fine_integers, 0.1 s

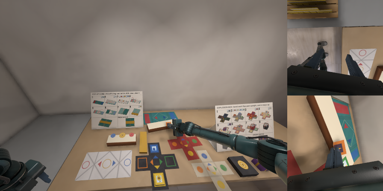R 631 -244 850, 71 25 -66, 68 -3 73, 0. L 271 382 942, 0 -1 -100, 96 -26 1, 65. Base. Camera 119 -6 1432, 86 -6 -50, -6 -100 0
63143,-24398,85021,17328,18702,10260,13,27098,38205,94247,24903,19003,-40,6488,0,0,0

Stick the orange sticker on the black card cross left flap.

63147,-24419,85116,17504,18681,10535,27,27125,38242,94235,24904,19004,-44,6488,3,-5,0
